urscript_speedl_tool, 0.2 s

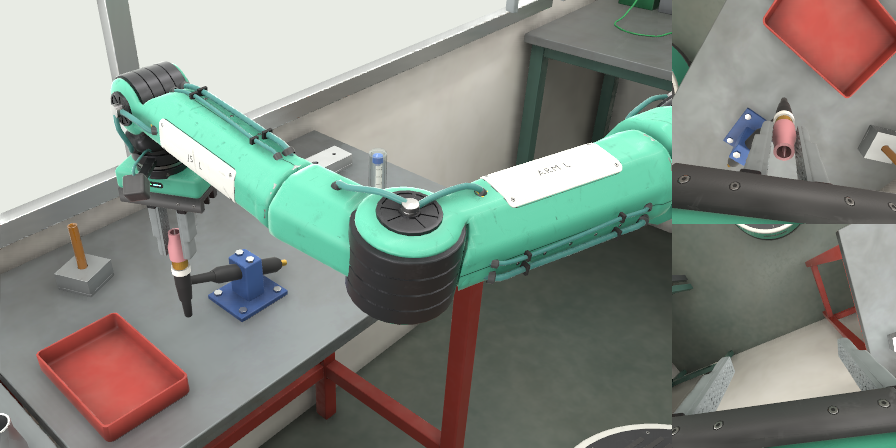R 346 387 1287, 0 100 0, -84 0 -54, 110. L -216 551 783, 0 100 0, -96 0 28, 23. Camera 698, -1 55 83, 100 2 0

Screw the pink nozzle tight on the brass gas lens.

speedl(in_tool([0.000, 0.000, 0.000, 0.00, 0.00, 0.00]), a=5) # right
rq_move(0) # right
speedl(in_tool([0.000, 0.000, 0.000, 0.01, 0.00, 1.85]), a=5) # left
rq_move(216) # left
